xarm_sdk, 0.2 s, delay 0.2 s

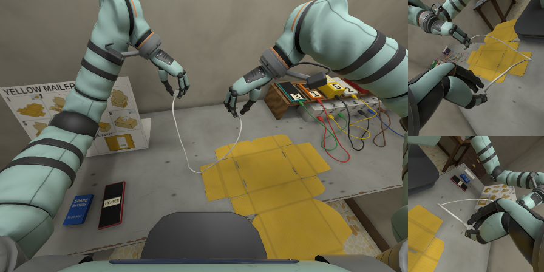R 391 -93 280, 0 1 -100, -9 100 1, 8, tips 13 28 104, 21 48 106, 5 49 105. L 473 84 278, 1 0 -100, 22 98 1, 11, tips 13 -26 104, 21 -50 105, 5 -50 105. Base. Head 0 48. Camera 122 -1 536, 59 0 -81, 0 -100 0
right.set_servo_cartesian([390.8, -93.3, 280.0, 179.7, 0.2, -174.8])
right.set_gripper_position(83)
right.move_thumb(13.2, 28.1, 104.2)
right.move_index(20.7, 48.2, 105.6)
right.move_middle(4.9, 49.0, 104.7)
left.set_servo_cartesian([473.2, 83.7, 278.1, 179.6, 0.5, 167.2])
left.set_gripper_position(120)
left.move_thumb(12.8, -26.3, 104.4)
left.move_index(20.5, -50.5, 105.2)
left.move_middle(5.4, -50.0, 105.1)
base.move(0.0, 0.0, 0.0)
head.move(-0.1, 48.1)

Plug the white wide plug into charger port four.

right.set_servo_cartesian([391.8, -93.2, 279.1, 179.7, -0.1, -174.8])
right.set_gripper_position(0)
right.move_thumb(15.5, 43.9, 98.4)
right.move_index(18.8, 39.9, 102.5)
right.move_middle(4.6, 42.6, 101.6)
left.set_servo_cartesian([474.2, 83.6, 277.5, 179.9, 0.1, 167.2])
left.set_gripper_position(0)
left.move_thumb(14.1, -47.4, 96.4)
left.move_index(18.6, -39.7, 101.3)
left.move_middle(4.7, -39.5, 100.2)
